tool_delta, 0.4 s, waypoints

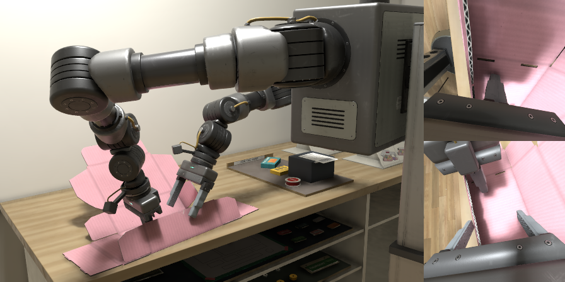R -90 433 1099, -43 83 -34, -61 1 79, 95. L -163 475 1021, 20 97 16, -60 -1 80, 0. Base. Camera 492, -1 23 97, 100 3 0

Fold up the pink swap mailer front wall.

R497477504499499500447 L501498506501500500501 B500500500
